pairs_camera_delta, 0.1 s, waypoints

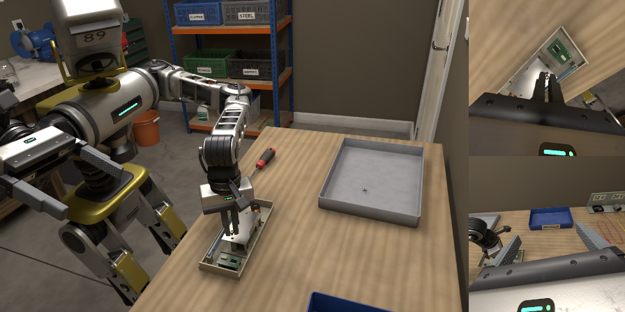R -207 46 502, 88 46 -12, -32 39 -86, 110. L -7 166 798, 10 85 52, -98 18 -11, 8. Base. Camera 622, -10 -85 -51

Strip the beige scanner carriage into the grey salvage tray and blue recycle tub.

L: position x=+7 y=-20 z=-6 rotation rx=+0.0 ry=+0.2 rz=+0.1 grip=-8 | base forward=+0 left=+0 turn_left=+0.0
